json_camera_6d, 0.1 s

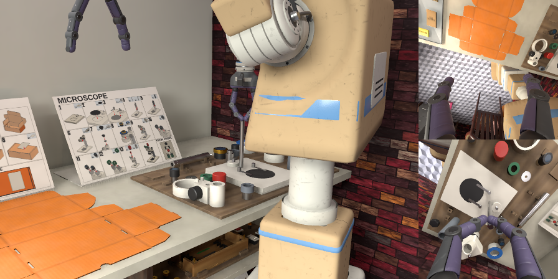R 111 -72 1332, -1 97 23, -95 -8 29, 0, tips 0 -9 144, 0 5 144. L -207 -182 783, -1 97 24, 48 -21 86, 126, tips 0 75 146, 0 -74 147. Base. Camera 452, 1 -97 -24
{"right": {"position": [0.111, -0.072, 1.332], "rotation": [-0.298, 0.212, -0.931, -0.954, -0.081, 0.288], "gripper": 0.000, "thumb": [0.000, -0.009, 0.144], "index": [0.000, 0.005, 0.144]}, "left": {"position": [-0.207, -0.182, 0.783], "rotation": [-0.880, -0.121, 0.460, 0.475, -0.206, 0.856], "gripper": 0.126, "thumb": [0.000, 0.075, 0.146], "index": [0.000, -0.074, 0.147]}, "base": [0.000, 0.000, 0.000]}

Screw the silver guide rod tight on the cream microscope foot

{"right": {"position": [0.111, -0.073, 1.334], "rotation": [-0.300, 0.214, -0.930, -0.954, -0.083, 0.288], "gripper": 0.028, "thumb": [0.000, -0.022, 0.146], "index": [0.000, 0.023, 0.146]}, "left": {"position": [-0.207, -0.182, 0.783], "rotation": [-0.880, -0.120, 0.460, 0.475, -0.205, 0.856], "gripper": 0.126, "thumb": [0.000, 0.075, 0.146], "index": [0.000, -0.074, 0.147]}, "base": [0.000, 0.000, 0.000]}
